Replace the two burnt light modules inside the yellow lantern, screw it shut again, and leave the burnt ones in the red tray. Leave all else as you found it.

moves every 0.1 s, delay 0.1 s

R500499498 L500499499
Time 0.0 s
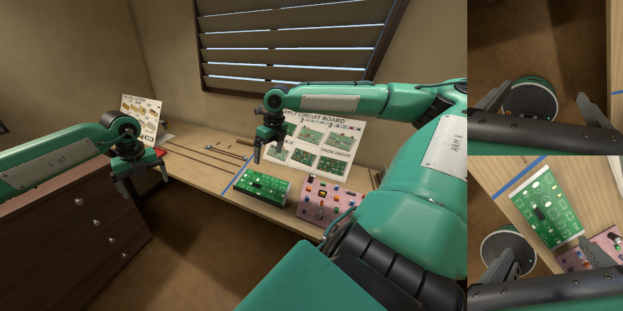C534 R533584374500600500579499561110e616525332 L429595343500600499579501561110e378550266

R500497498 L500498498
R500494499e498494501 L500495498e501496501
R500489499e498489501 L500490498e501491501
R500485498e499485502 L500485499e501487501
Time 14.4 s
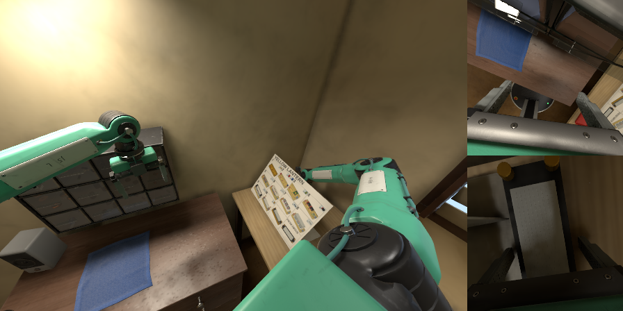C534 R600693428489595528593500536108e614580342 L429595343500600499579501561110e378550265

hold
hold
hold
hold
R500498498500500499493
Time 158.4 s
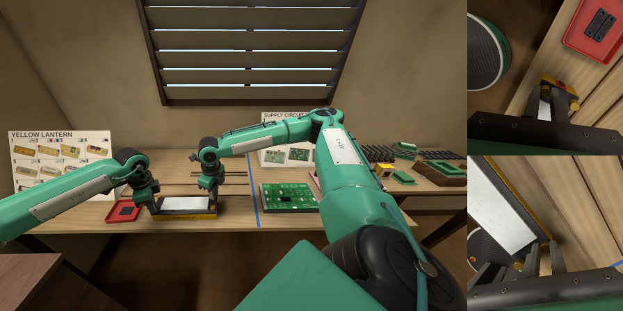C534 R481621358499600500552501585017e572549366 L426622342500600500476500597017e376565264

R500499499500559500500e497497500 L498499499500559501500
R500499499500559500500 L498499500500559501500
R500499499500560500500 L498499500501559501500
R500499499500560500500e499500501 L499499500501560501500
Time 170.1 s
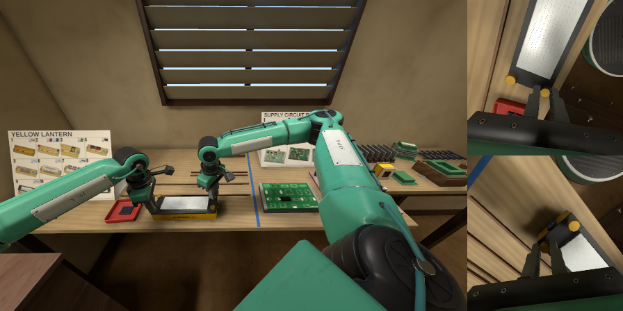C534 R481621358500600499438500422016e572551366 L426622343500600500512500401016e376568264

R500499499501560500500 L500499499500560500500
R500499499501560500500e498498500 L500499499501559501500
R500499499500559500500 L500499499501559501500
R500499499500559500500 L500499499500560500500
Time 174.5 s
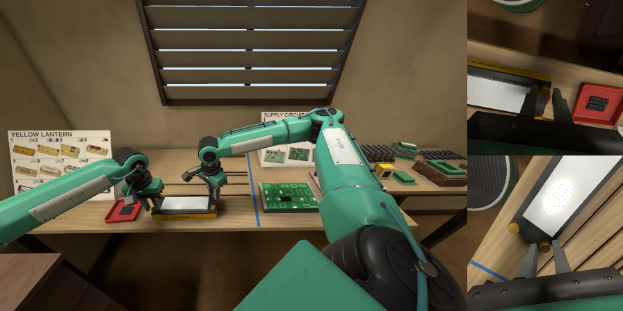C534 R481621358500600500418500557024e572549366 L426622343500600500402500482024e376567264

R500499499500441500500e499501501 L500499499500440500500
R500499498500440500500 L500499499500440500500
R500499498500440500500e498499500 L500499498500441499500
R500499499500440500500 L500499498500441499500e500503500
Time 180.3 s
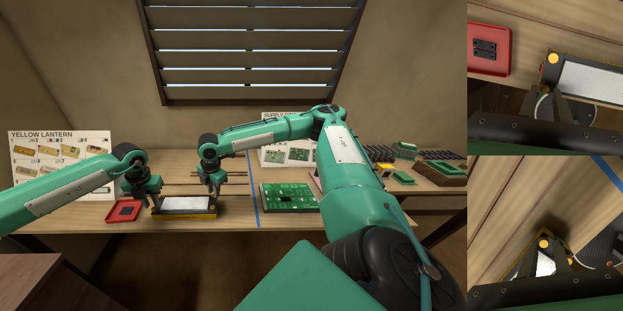C534 R481617357499600500583500444025e572547366 L426618344500600500598500518025e376562264

R500495481500442499500 L499495517500443500500
R500496479500442499500 L499496519500443500503
R500497479500443500500 L500496519500444500500
R500497480500446500500e495499501 L500496517500448500500
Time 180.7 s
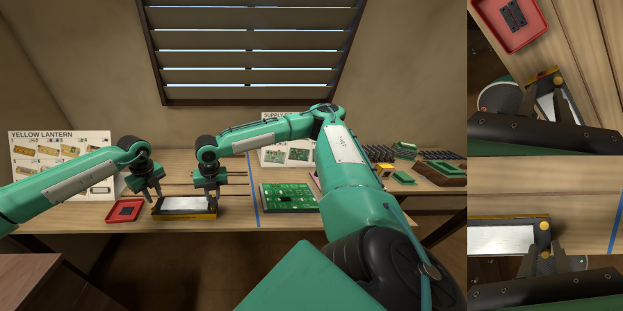C534 R481615349500600500596500527025e571546366 L426616351500600499550501587028e381561269

R501498484500459500500 L500497513501460500500
R500498489500473500500 L500498508501474500500
R500499494500487500500 L499499503501487500500
hold
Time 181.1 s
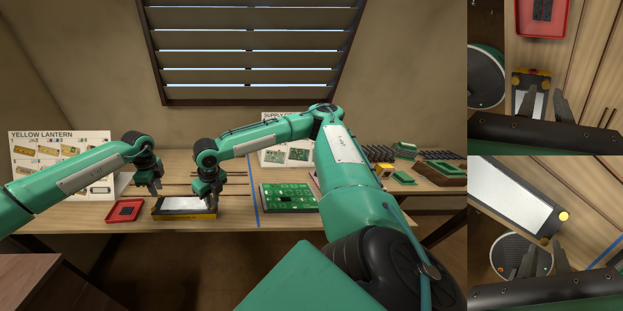C534 R481615344499600500568500573025e570546366 L426615357500600500500500600028e385561273

L500499499
hold
R500499499500496500500 L500499499500496500500
R500499499500475499500 L500500498500476500500
R499500499500454499500e497501501 L500500498500455500500
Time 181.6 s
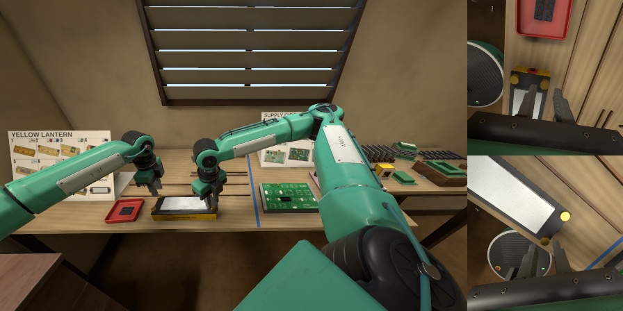C534 R482615344499600500566500575025e570546366 L426615357500600500496500600028e385561273

R499500499500444500500 L500501499500444499500
R500500499500442500500 L500500499500442499500
R500501498500442500500e499503501 L500500498500442500500
R500501498500442500500 L500501498500442500500
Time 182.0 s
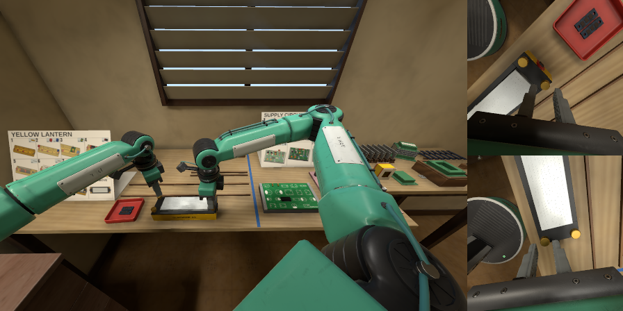C534 R481615344500600500495500600025e570547366 L426616357500600500428501569028e385561273

R500503499500442500500 L500504499500443500500
R500507499500442500500e499506501 L500507499500443500500
R500508499500441500500e498504501 L500509499500442500500
R500508499501441500500e498504501 L500509498500442500500
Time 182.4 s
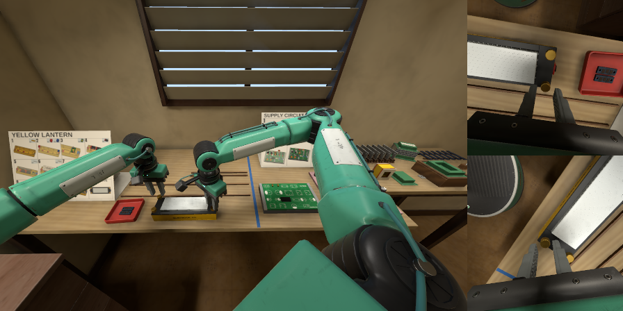C534 R481618344500600499420500560025e570549367 L426618357500600500400500490028e386563273

R499507499501442500500e497504501 L500507498500442500500
R500505498500446500500e496504500 L500506499500446500500
R500502498500466500500 L500503499500466500500e501500500
R500500499500488500500
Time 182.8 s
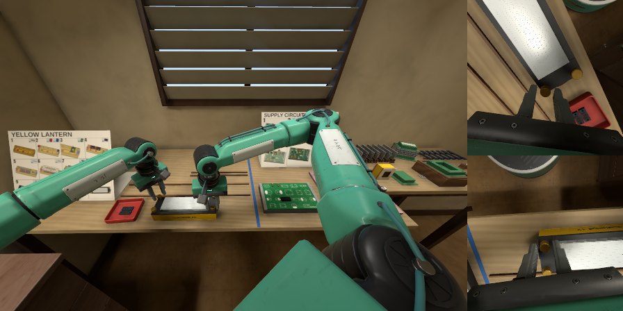C534 R481620344500600500402500479025e569550367 L426621357500600500442500419028e386565273

L500498498501498500500
L500499498
hold
hold
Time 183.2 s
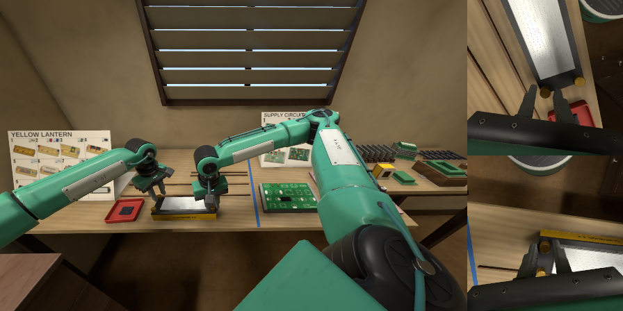C534 R481621344500600500405500468025e569550367 L426622357500600500451500413028e385564273

L499499499
R500499499500500500489 L498500499500500500486
hold
hold
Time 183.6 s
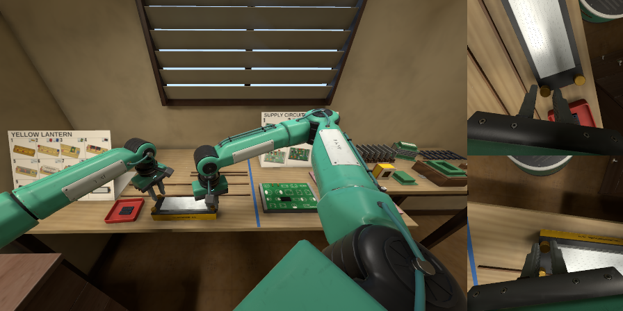C534 R481621344500600500405500468017e569550367 L426622357500600500451500413017e385564273

hold
R500499499500504500496 L500499499500504500500
R500499499500525500500 L500499499500525500496
R500499499501547500500 L500499499500548500500
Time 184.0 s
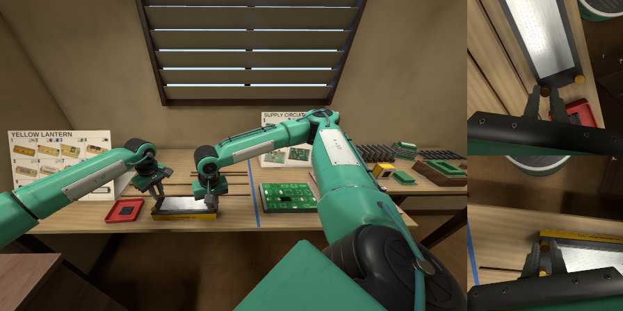C534 R481621344500600499403500475016e569550367 L426622357500600500445500416016e385564273

R500499499501557500500e497499500 L500499499500558500500
R500499499500559500500 L500499498500559501500
R500499499500560500500 L499499498501559501500
R500499499500560500500e497499500 L499499498500560500500
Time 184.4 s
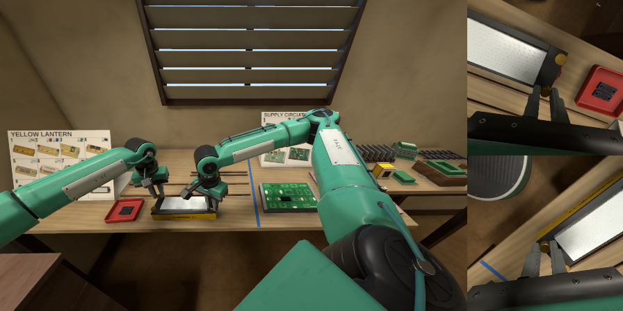C534 R481621344500600500417500556016e569550367 L426622357500600500401500487016e385563273

R499499499500559500500 L499499498500559500500
R499499499500559500500 L499499498500559501500
R500499498501560500500e497498500 L499499499500560501500
R500499498501560500500 L499499499500560500500
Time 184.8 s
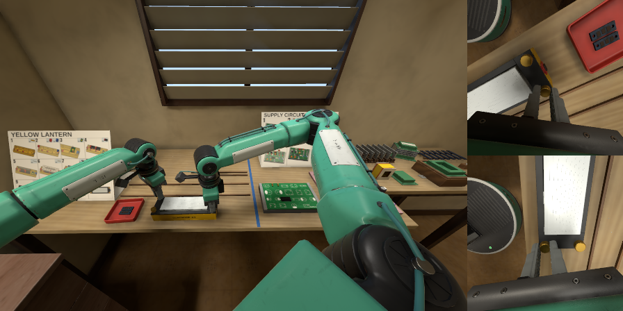C534 R481621344500600500493500600016e569551367 L426622357500600500428500569016e385563273

R500499498500559500500 L499499499501559500500
R500499499500560500500e498499500 L499499499501559500500
R500499499500560500500 L498499499500559501500
R500499499500559500500 L498499499501560501500
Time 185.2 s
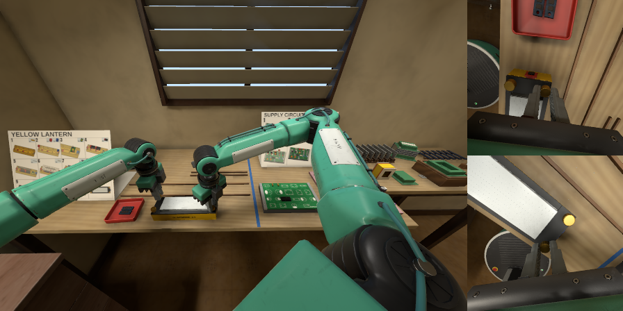C534 R481621344500600500573500568016e569549367 L426622357500600500508500600016e385563273

R500499499500559500500e499499500 L498499500501560500500
R500499499501560500500 L499499500500559501500
R500499499501560500500 L499499500501559501500
R500499499500559501500e500500500 L499499500501560500500
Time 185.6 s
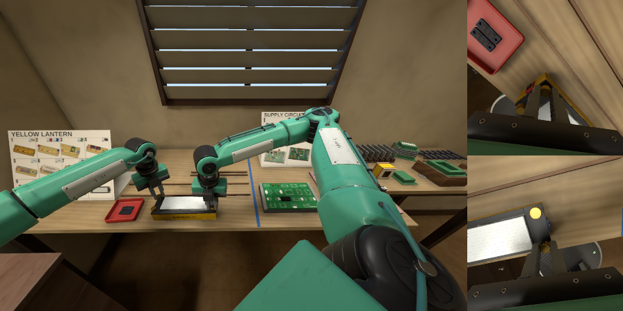C534 R481621344500600500599500485016e569549367 L426622357500600499583500555016e385563273

R500499499500559501500 L499499499501560500500
R500499499500556500510 L499499499501555501510
R501499499500535500508 L499499499500534501508
L500499499500513500500
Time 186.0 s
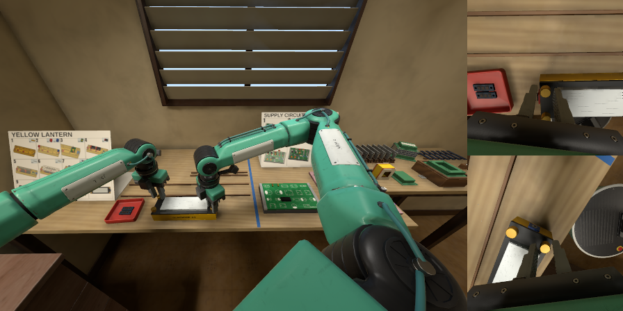C534 R481621344500600499556500417026e569550367 L426622357500600500597500476026e385563273

R500499498501502500500
R499499498501496500500e495496500 L500499499500495500500
R499499499500475500500e497497500 L500499499500474500500
R500499499500452500500 L500498499500453500500
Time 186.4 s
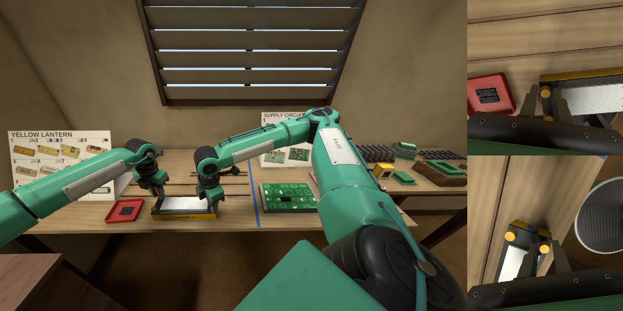C534 R481621344500600500558500419024e569549367 L426622357500600500598500479024e385563273

R500499499500442500500 L500498498500443500500
R500499499500441500500e498501500 L500499498500441500500
R500499499500441499500 L500499499500441500500
R500499499500440500500 L500499499501440499500
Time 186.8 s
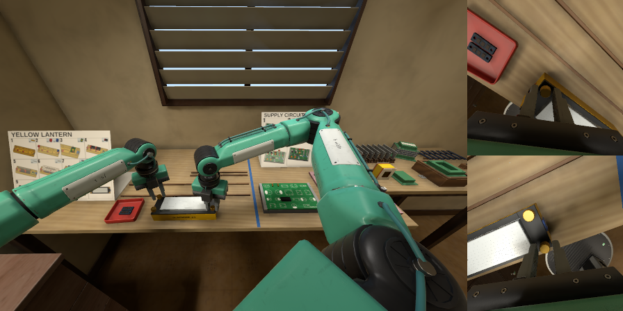C534 R481621344500600500599500490024e569550367 L426622357500600499581501559024e385563273

R500499499500440500500e498499500 L500499499501440499500
R500499498500441500500 L500499498500441500500
R499499498500441500500 L500499498500441500500
R500499499500441500500e497502500 L500499499500441500500
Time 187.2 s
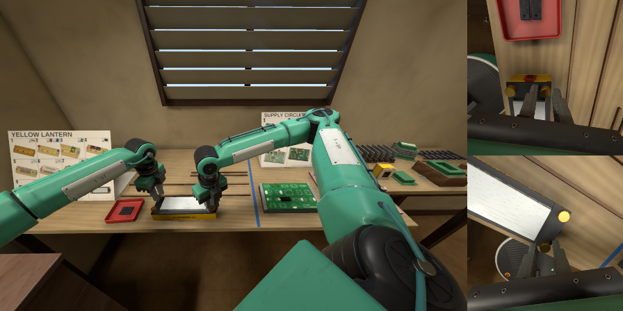C534 R481621344499600500570501572024e569550367 L426622357500600500504500600024e385563273

R500499499500441500500 L500499499500441499500
R500499499501441500500 L500499499500440499500
R500499499501441500500e497500500 L500499498500440500500
R500499499500440499500 L500499498500441500500
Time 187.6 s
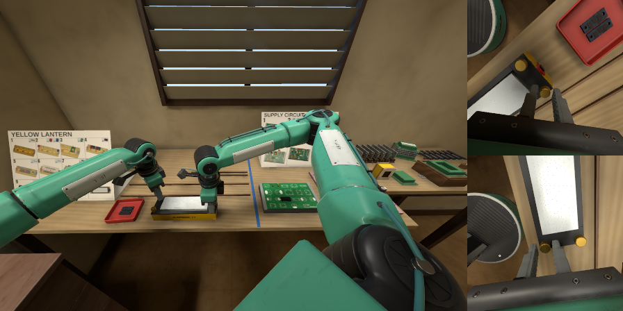C534 R481621344499600500488500599024e569551367 L426622357500600500424500565024e385563273

R500498499500440499500 L500499499500441500500
R500499498500441500500e498499500 L500499499500441500500
R500499499500441500500 L500499499500441500500
R500499499500440500500 L500499498500440500500
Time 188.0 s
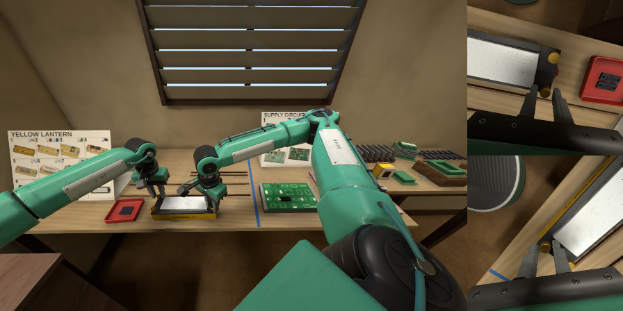C534 R481621344500600500415500553024e569550367 L426622357500600500402500482024e385564273

R500499499500440500500e501503501 L500499499500440500500
R500499499500441500500 L500499499500440500500
R500499498500441500500e498498500 L500499499501441500500
R500499498500441500500 L500499498500441500500
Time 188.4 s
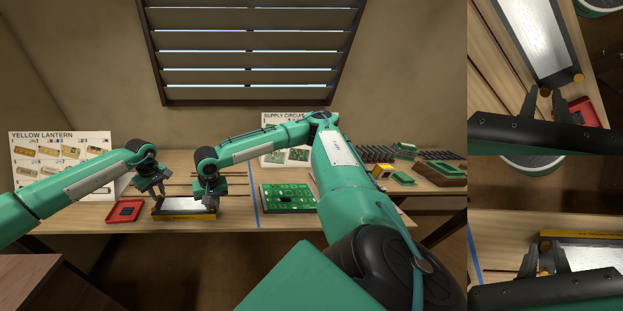C534 R481622344500600500406500467024e569552367 L426623357500600500453500412024e386564273

R499498499500440500500 L499498498500440499500
R500499499500440500500e498500500 L500498499500441499500
R500500499500441500500 L500500499500441500500
R500499499500445500500 L500499499500444500500
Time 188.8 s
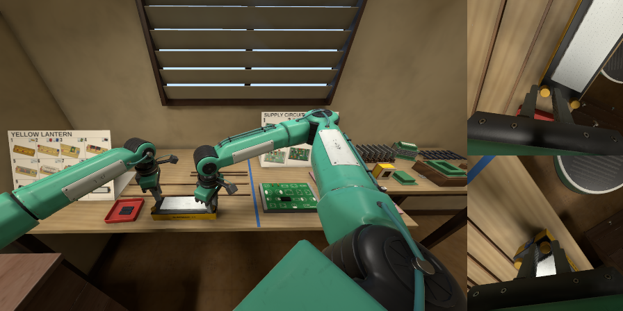C534 R481621344500600500468500405024e569550367 L426622357500600500539500408024e385564273

R500499499500466500500 L500499499500466500500
R500499499500487500500 L500499498500488500500
L500499498
hold
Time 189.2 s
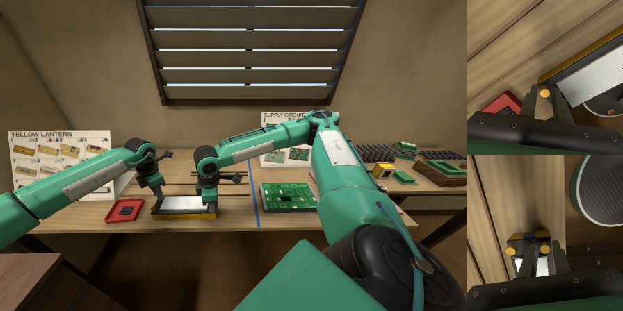C534 R481621344500600500510500400024e569551367 L426622357500600500574500432024e385564273

R500499499500501500490 L500499499500500500490
hold
hold
R500499498500500500496 L500499499500500500496
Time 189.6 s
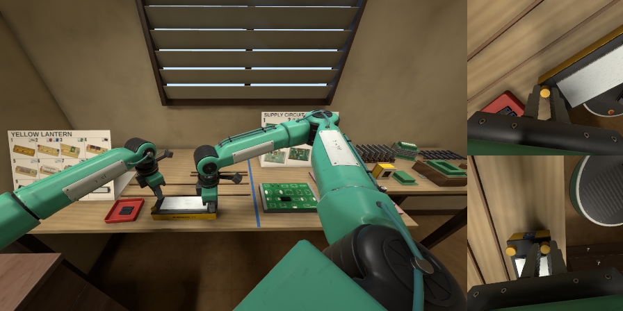C534 R481621344500600500509500400017e569551367 L426622357500600500574500432017e385564273

R500499498500504500500 L500499499500504500500
R500499498500525500500e497497500 L500499499500525500500
R499499498500547500500 L500499499501548500500
R499499499500557500500 L500499499501558500500
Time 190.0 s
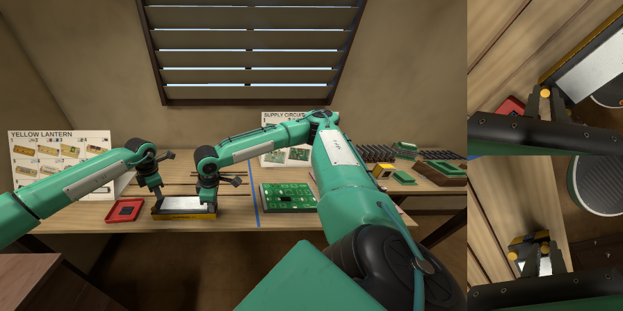C534 R481621344500600500483500401016e569551367 L426622357500600500554500416017e386565273

R500499499501559500500e498499500 L500499498500559500500
R500499499501560500500 L500499498500559500500
R500499499501559500500 L500499498500559500500
R500499499501560500500e499500501 L500499498500560501500
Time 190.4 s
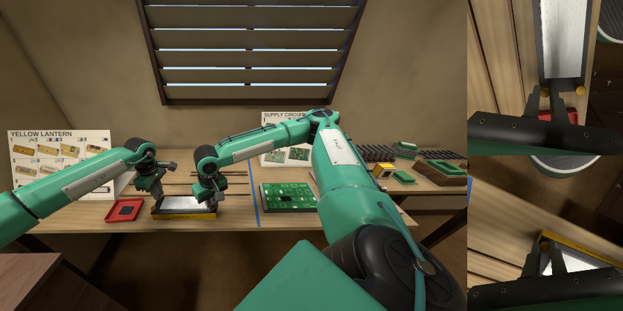C534 R481620344500600500413500451016e569550367 L426621357500600500469500405017e385564273

R500499499500560500500 L500499498501560500500
R500499499500559500500e498497500 L500499498501559500500
R500499499500560500500 L500499498500560500500
R500499499501560500500 L500499498500560501500
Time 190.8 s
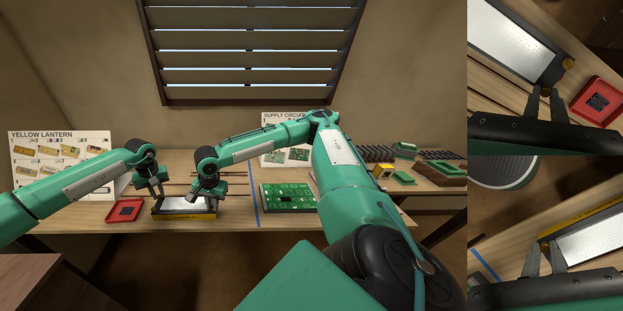C534 R481621344500600499407500537016e569550367 L426622357500600500406500465017e385564273

R501499499501560500500 L500499498500560501500
R501499499500559500500e499499500 L499499498500559500500
R501499499500559500500 L499499499500559500500
R501499499500560499500 L499499499500560500500
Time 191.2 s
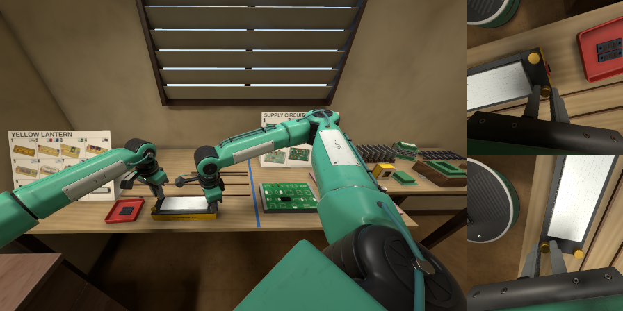C534 R481621344499600500471500596016e569551367 L426622357500600500414500552017e385564273

R501499498500560499500e499498501 L499499499500560501500
R501499498500560500500 L499499499501559501500
R501499498500559500500 L499499499501559500500
R501499498500559500500e499500500 L499499499500560500500
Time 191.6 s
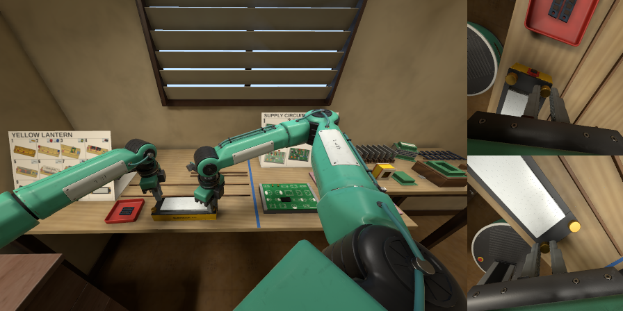C534 R481622344499600500557500582016e569551367 L426623357500600500487500599017e385564273

R501499498500560500500 L499499499500560501500
R500499498500560500500e497497500 L499499499501559501500
R500499498500559500500 L499499499501559500500
R500499498500559500500 L499499499500560500500
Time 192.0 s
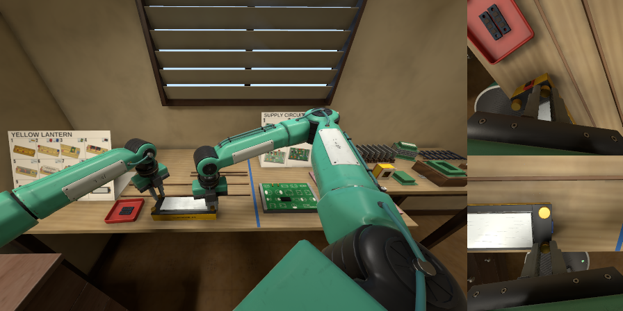C534 R481621344500600500600500507016e569550367 L426622357500600500569500572017e385563273

R500499498500560500500e501500501 L499499499500560501500
R500499498500560501500 L499499499501560501500
R500499499500555500510e499498500 L499499499501555500510
R500499499500535500508 L499499499500534500508
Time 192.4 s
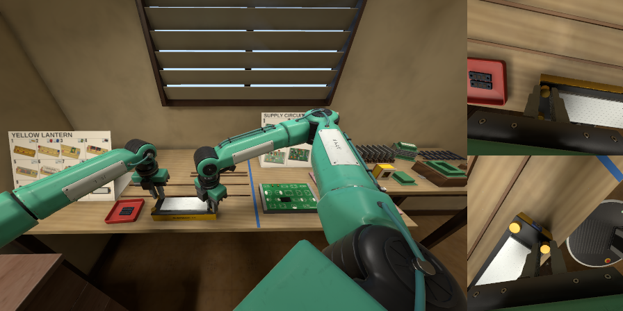C534 R481622344500600500568500427016e569550367 L426623357500600500600500491017e385563273

L499499499500512501500
hold
R500498498500496500500 L501498499500496500500
R500499498500475500500 L501499499500475500500
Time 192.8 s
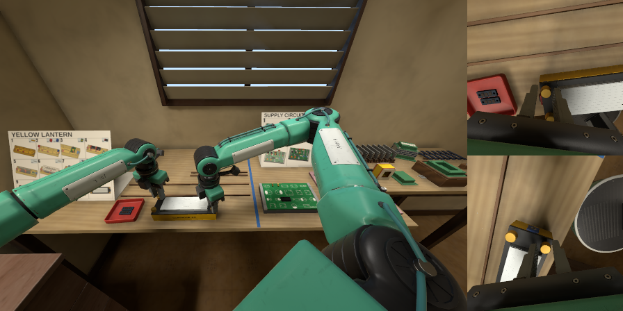C534 R481621344500600500552500415024e569549367 L425622357500600500596500472025e385563273

R499499499500453500500 L500499499500453500500
R500499499500443500500e499500500 L500499498500443500500
R500499499500440500500 L500499498501441499500
R500499499500440500500 L500499499501440499500
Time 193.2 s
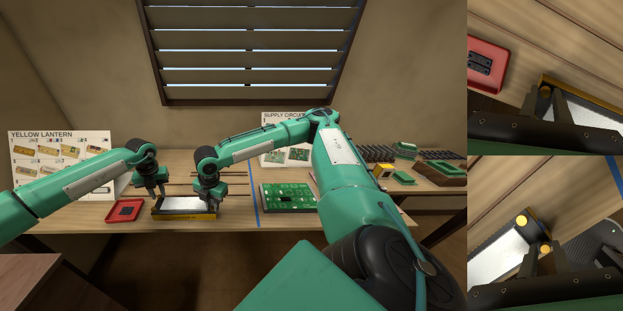C534 R481621344500600500595500468024e569549367 L426622357500600500592501539025e386563273

R500499499500441500500e498499500 L500499499500440500500
R500499499500441500500 L500499499500440500500
R500499498500440500500 L500498498500441499500
R500499498500440500500 L500499498500441499500
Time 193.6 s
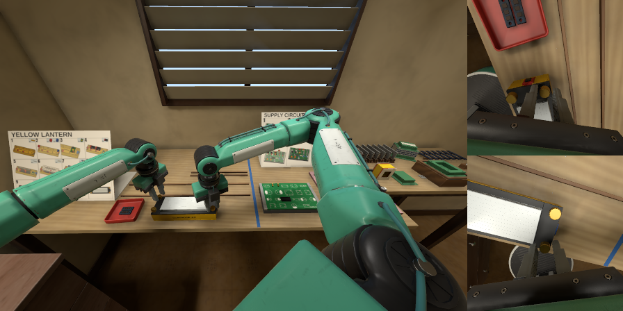C534 R481621344499600500584501554024e569550367 L426622357500600500526500596025e385563273

R500499499500440500500e498499500 L500499499500440500500
R500499500500441500500 L500499499500441500500
R500499499501441500500 L500499498500441500500
R500499498501441500500e496501500 L499499498500440500500
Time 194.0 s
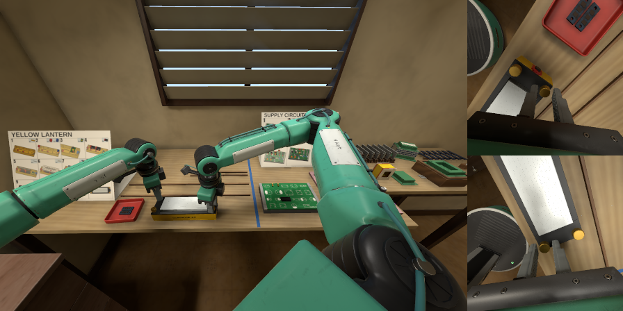C534 R481621344499600499511501599024e569550367 L426622357500600500442500581025e385563273

R500499499500440499500 L500499499500440500500
R499498499500440499500 L500499499501440499500
R500499499500440500500e498500500 L500499499501440500500
R500499498500441500500 L500499499500441500500
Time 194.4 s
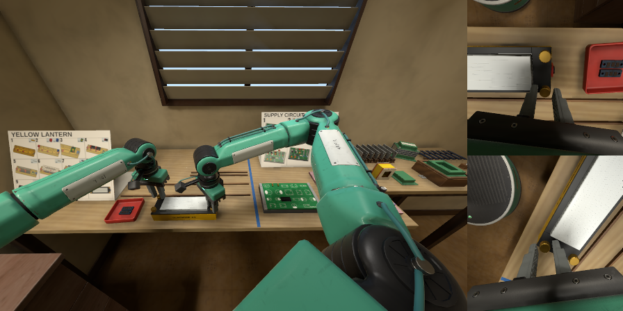C534 R481621344500600500429500570024e569551367 L426622357500600500400500504025e385564273

R500499498500441500500 L500499498500441499500
R500499499500440500500e498500500 L500499498500440499500
R500499499500440500500 L499499499500440500500
R500498499500441500500 L500499499500441500500
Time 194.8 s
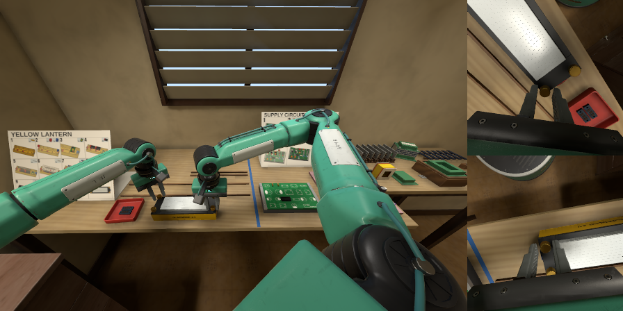C534 R481621344500600500401500488024e569550367 L426622357500600500434500424025e385564272

R500499499500441500500e498501500 L500499499500441500500
R499499499500440500500 L500499498500440499500
R499499499500440500500 L500498498500440499500
R500499499500441500500e499500500 L500499499500441500500
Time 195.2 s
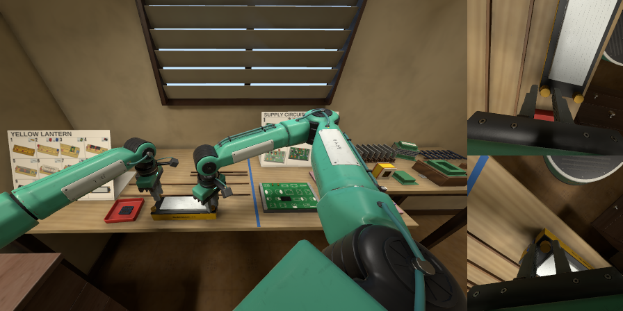C534 R481620344500600500447500415024e569550367 L426621357500600500518500402025e385564272

R501499499500445500500 L500499499500445500500
R500499498500465500500 L500499499500465499500
hold
L500499499500498500500
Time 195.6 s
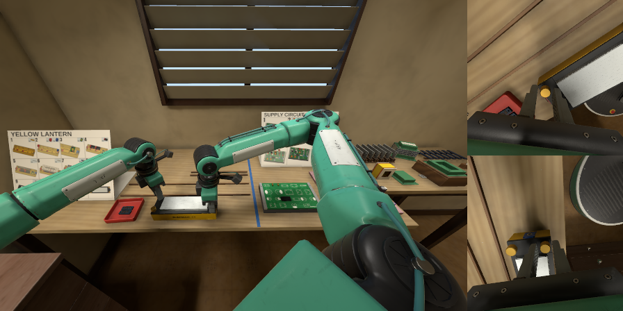C534 R481620344500600500509500400024e569551367 L426621357500600500573500432025e385564273

hold
R500499499500500500500
hold
hold
R500499499500500500490 L499499498500500500489
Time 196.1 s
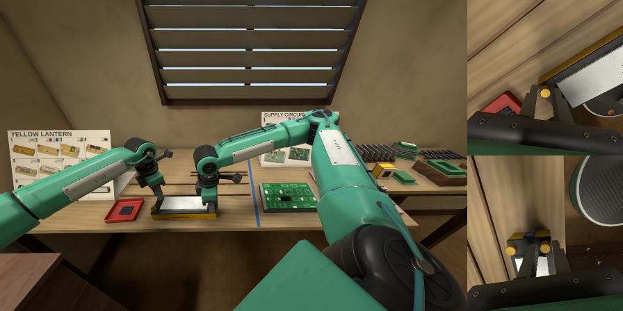C534 R481620344500600500509500400024e569551367 L426621357500600500574500432025e385564273

hold
hold
R500499499500500500496 L500499499
L500499499500500500496
hold
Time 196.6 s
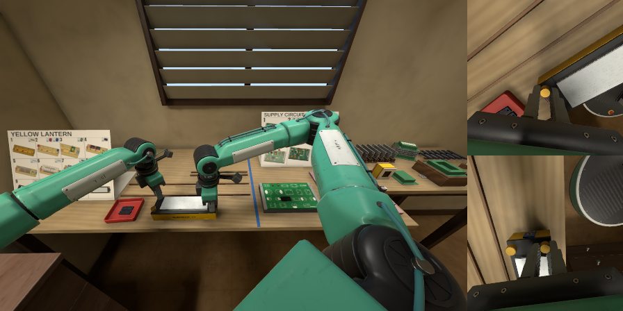C534 R481620344500600500509500400016e569551367 L426621357500600500574500432017e385564273

R500499499500504500500 L500499499500505500500
R500499499500525500500 L500499499500525500500
R500499499500548500500e497497500 L500499499500547500500
R500499499501558500500 L500499499500557500500
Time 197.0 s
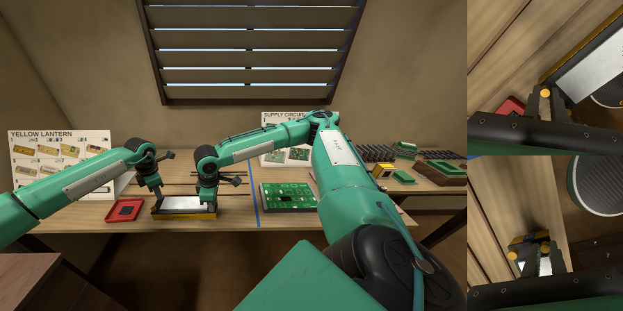C534 R481621344500600500484500401016e569551367 L426621357500600500554500416017e385564273

R500499499501559500500 L500499499501559500500
R500499499500559500500 L500499499501560500500
R500499499500560500500e498499500 L500499498501560501500
R500499499501560500500 L500499498501560501500
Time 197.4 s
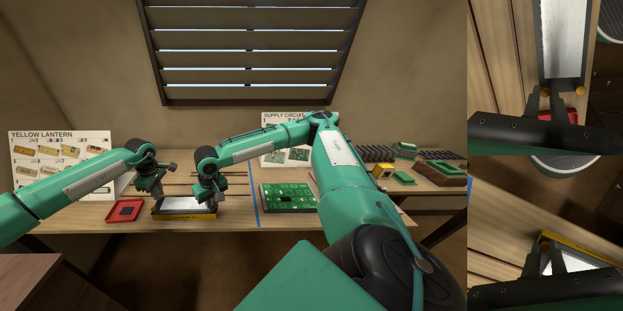C534 R481621344500600499413499451016e569552367 L426622357500600500468500405017e385564273

R500499499501559500500 L500499498500560500500
R500499499500559500500e497499500 L500499499500560500500
R500499499500560500500 L500499499500559500500
R500499499500560500500 L500499498500559500500
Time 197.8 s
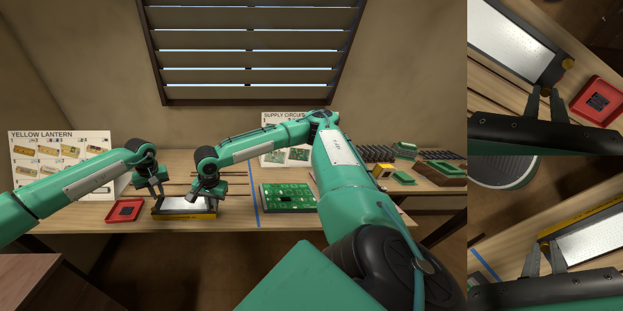C534 R481621344500600500407500537016e569551367 L426622357500600500406500466017e385564273

R501499499500559500500e499500500 L500499498501560501500
R501499499500560500500 L499499498501560500500
R501499499500560499500e497498500 L499499498500559500500
R500499499500560499500 L499499499500559501500
